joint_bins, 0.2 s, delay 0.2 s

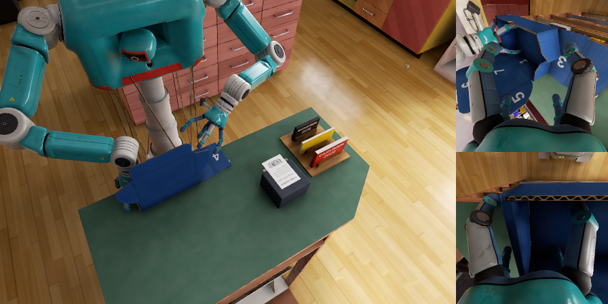R joints 60 41 -75 95 68 -82 17, 437 -191 18, 0 -8 -100, 65 75 -6, 122, tips 0 -67 123, 68 0 123, 0 68 123, -67 0 124. L joints 25 39 -40 119 62 -55 23, 396 60 114, 25 -76 -60, -74 25 -62, 120, tips 0 67 124, 67 0 124, 0 -67 124, -67 0 124. Torso joints 560. Base. Camera 1003 -132 918, -53 26 -81, 43 90 1

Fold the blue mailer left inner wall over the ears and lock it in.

128 128 128 128 128 128 128 246 128 128 128 128 128 128 128 128 128 128 128 128 153 121 112 111 129 94 134 255 128 129 128 128 128 128 128 128 128 128 128 128 128 128 128 128
